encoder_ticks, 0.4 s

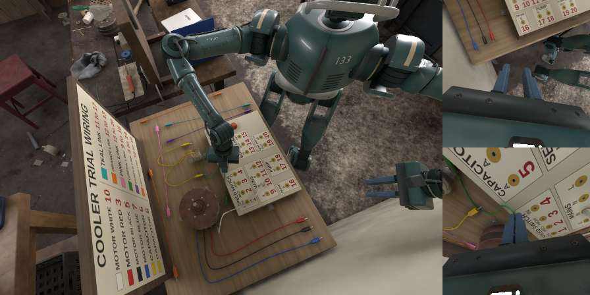R joints 109 44 -122 108 87 -57 -137, 491 -186 839, 25 9 -96, -35 94 0, 1. L joints 100 75 -88 109 119 -78 -44, 420 262 980, 9 -51 -85, -98 -19 0, 25. Torso joints 305. Base. Camera 698 -46 1598, -35 -23 -91, -40 91 -8
3289,2549,660,3273,3036,1399,491,1,3190,2900,1051,3294,3397,1159,1546,25,305,0,0,2048

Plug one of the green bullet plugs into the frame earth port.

3305,2572,651,3348,2991,1378,616,0,3190,2899,1051,3294,3397,1159,1547,25,305,0,0,2048
